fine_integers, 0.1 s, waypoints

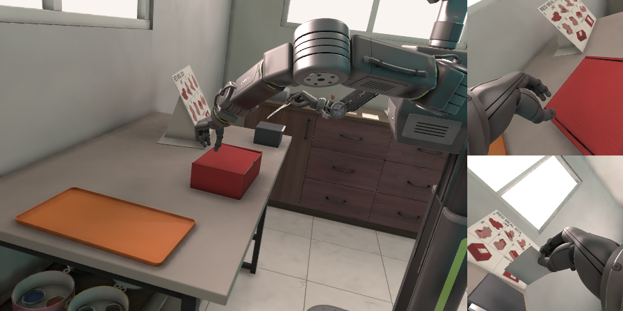R 463 -450 983, 86 5 -50, 50 3 86, 0, tips 13 36 103, 19 45 105, 6 45 105, -8 34 48, -18 34 43. L 583 134 937, -1 -23 -97, -91 40 -9, 24, tips 13 -22 104, 20 -58 106, 5 -58 105, -8 -34 56, -18 -33 50. Base. Camera 266 1047 1261, 25 -91 -34, -95 -30 12
46325,-45027,98318,15464,16411,9463,0,1278,3620,10341,1948,4457,10503,553,4492,10469,-806,3435,4818,-1804,3397,4326,58327,13377,93683,16301,-25183,2834,2354,1250,-2157,10422,2038,-5751,10565,535,-5790,10548,-809,-3383,5593,-1800,-3285,5041,0,0,0

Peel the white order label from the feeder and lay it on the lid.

46397,-45064,98241,15451,16402,9492,43,1418,4639,9903,1805,3788,10238,476,3971,10164,-812,3447,4809,-1762,3371,4412,58419,13450,93596,16316,-25214,2838,2331,1261,-2137,10424,2034,-5745,10566,528,-5725,10482,-815,-3320,5591,-1794,-3294,5007,-10,-4,3
